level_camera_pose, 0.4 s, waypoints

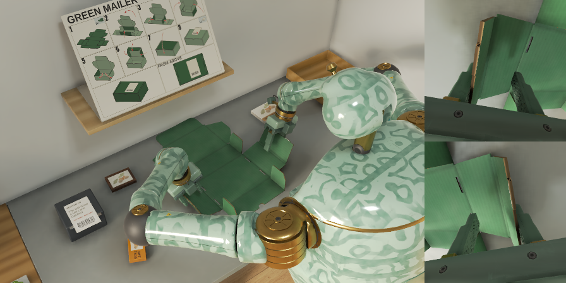R 193 1164 1158, -24 95 -19, 74 30 59, 50. L -85 1166 938, 22 96 17, 75 -28 60, 51. Base. Camera 1982, -1 70 71, 100 2 0
R548791539476595481574530559050 L479791484522596517575472560051 B500500500

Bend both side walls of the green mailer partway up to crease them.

R550799541499600500578501562014 L477799483499600499578501562014
